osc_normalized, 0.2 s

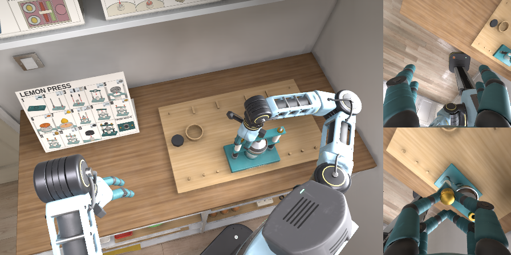R 356 -240 1088, 0 -1 -100, 23 -97 1, 18, tips 18 -16 130, 19 18 131, -19 4 127, -19 -5 127. L 412 261 1386, 0 0 -100, 0 -100 0, 112, tips 19 66 131, 19 -66 131, -19 -66 131, -19 66 131. Base. Camera 173 210 2047, 33 -32 -89, -69 -72 0

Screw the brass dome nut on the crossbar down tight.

[0.019, 0.051, -0.001, 0.004, 0.002, -0.715, 0.94, 0.000, 0.000, 0.000, 0.000, 0.000, 0.000, 0.000, 0.000, 0.000, 0.000, 0.000, 0.000, 0.000, 0.000, 0.000, 0.000, 0.000, 0.000, -1.00, 0.000, 0.000, 0.000, 0.000, 0.000, 0.000, 0.000, 0.000, 0.000, 0.000, 0.000, 0.000, 0.000, 0.000, 0.000]
